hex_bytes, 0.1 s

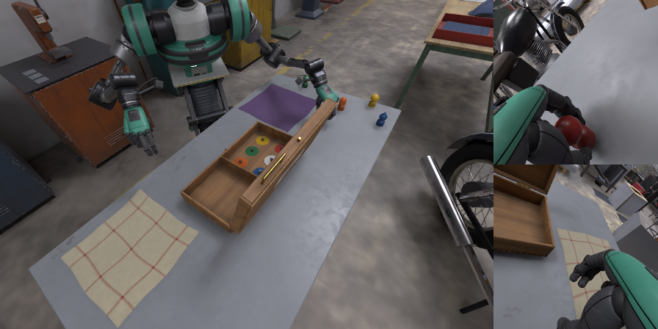R -355 534 566, 4 100 -8, 34 -9 -94, 50, tips 15 14 124, 24 80 125, 6 80 125, -10 40 66, -22 39 60. L 320 653 846, 5 100 -8, -54 9 83, 25, tips 15 -22 124, 23 -62 125, 7 -62 125, -9 -41 57, -22 -41 52. Base. Camera 681, -4 75 66, 100 5 0

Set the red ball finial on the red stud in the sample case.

8008008008008008007828008008008008008008008008008008008008008008008BE7D6767800806833E4E8027E6804800800800800800800800800800800800800800800800
